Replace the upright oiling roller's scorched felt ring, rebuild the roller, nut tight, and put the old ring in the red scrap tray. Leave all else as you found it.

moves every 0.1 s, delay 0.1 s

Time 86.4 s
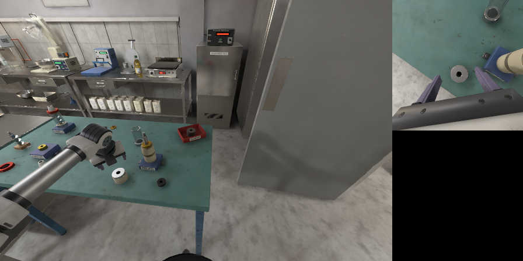C537 R407626352474591532577500563080e407574244

R501515500
R500507500
hold
hold
hold
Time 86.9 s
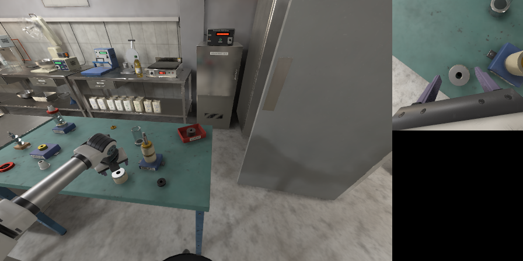C537 R407633352473591532576500565080e407578244

R500504500
R500510500
R500519500
R500526501
R500527501
R500524500
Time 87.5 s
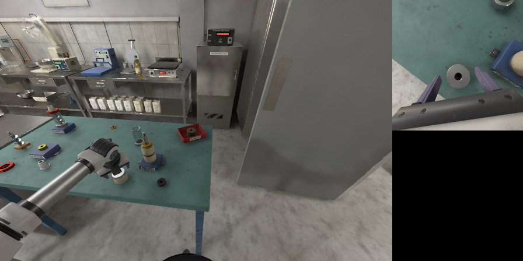C537 R407640352473591532576500565080e407581244

R500518500
R500512500
R500506500
hold
hold
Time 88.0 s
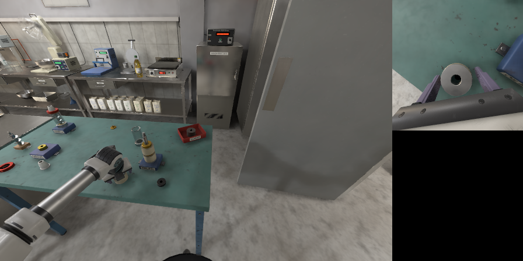C537 R407649352473591531576500565080e407586245

R500500500500500500470
hold
hold
hold
hold
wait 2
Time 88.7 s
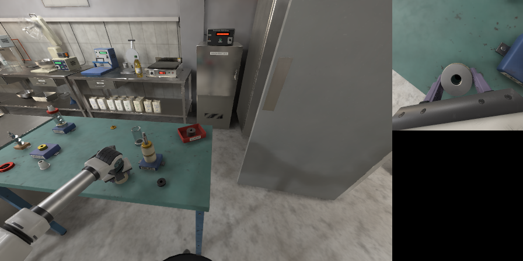C537 R407649352473591531576500564059e407586245

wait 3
R500493500
R500484500
R500470500
R500460500500501500500
R501453501500502500500
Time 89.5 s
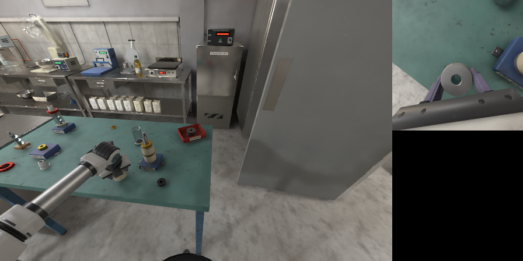C537 R407638352474591532577500564059e407580244

R502452501500503500500
R503452503500504500500
R505453504500504500500
R508453506500504500500
R510453508500505500500
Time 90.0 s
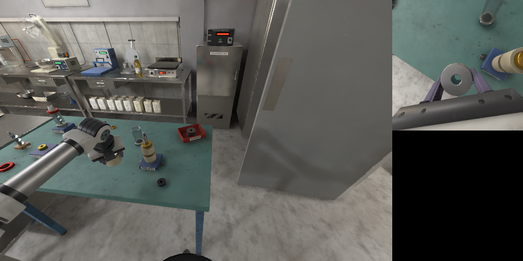C537 R409616353475591533580500560059e408570245

R513455510500505500500
R516457513500505500500
R522462517500505500500
R526467521500506500500
R531475525500506500500
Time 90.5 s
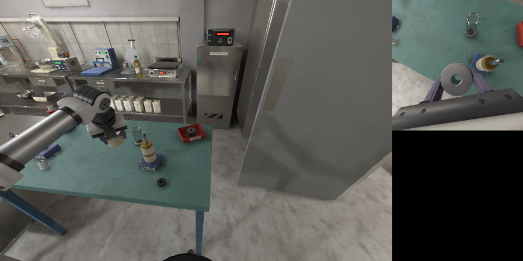C537 R417594360479591535585500552059e410559252

R534482527500506500500
R537492529500506500500
R535501528500505500500
R527511522500504500500
R517516514501503500500
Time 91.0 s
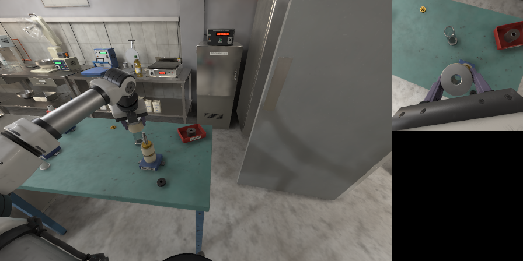C537 R434589374482591536590500543059e415554268

R508516506e498512506
R503512501
R500507499
R500503499
R500501500
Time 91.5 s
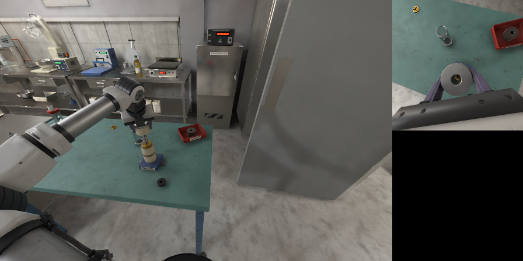C537 R438595377483591538591500542059e415558272

hold
hold
hold
R499505500
R499510500500501500500
R499516500
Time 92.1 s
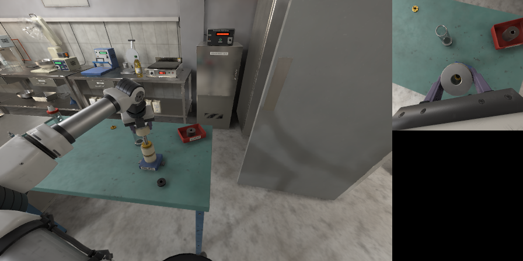C537 R437598377483591538591500541059e414559272

R500517500
R500516500
R500513500
R500509500
hold
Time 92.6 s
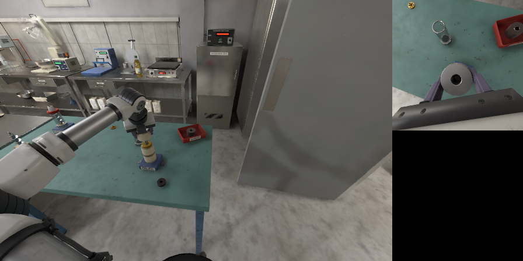C537 R437604377483591538591500541059e413562272

hold
hold
R500510500
R500516500
R500523500
R500527500
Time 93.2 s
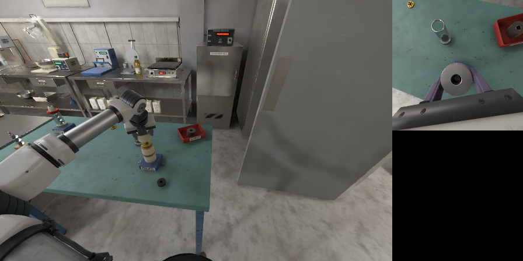C537 R437607377483591538591500541059e413564272

R500525500
R500520500
R500513500
hold
hold
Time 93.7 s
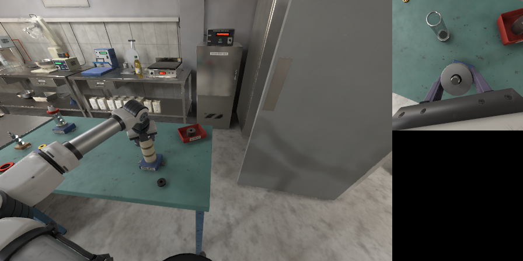C537 R437614377483591538591500541059e412567272

R500505500499500500520
R500501500
R500500500
hold
hold
hold
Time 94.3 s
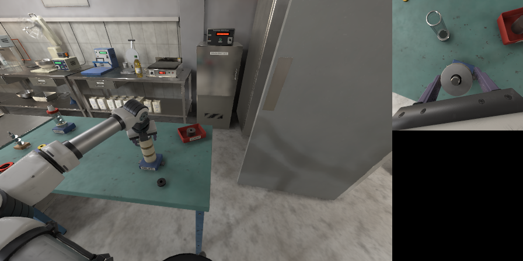C537 R437614377483591538591500541079e413566272

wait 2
R501494498
R502487495
R504474489
R507465483499499499475
R510464479498494498500
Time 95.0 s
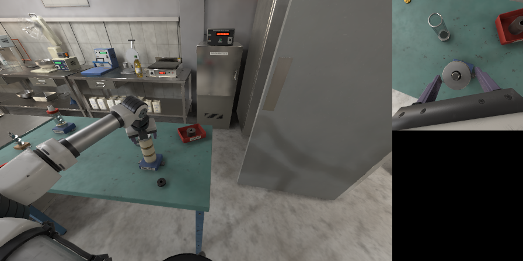C537 R438608375483591538591500541079e413563270

R512471477497488496500
R513482476496484495500
R514492476495483494500
R514500477494482494500
R515504477495482494500
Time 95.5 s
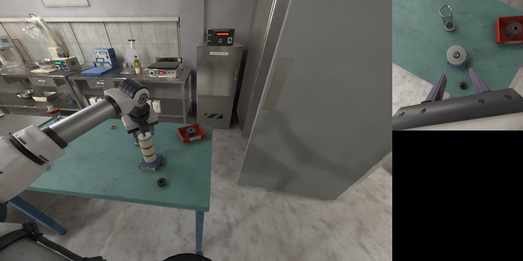C537 R445595363483594529581496559054e414554266

R515509478495483493500
R513514479495483493500
R512520482495483494500
R512524484495483494500
R511530485495482494500
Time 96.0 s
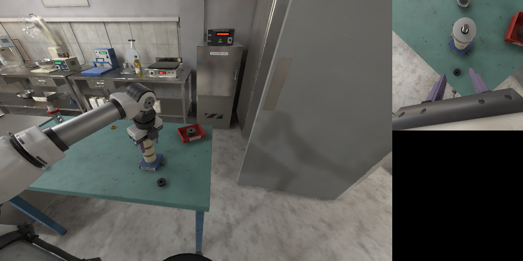C537 R452601352486598516558494581054e414553265

R509535487495482494500
R507542489495483494500e494522503
R507547491495483493500e493525502
R505550493496484494500e495525504
R503548495496486495500
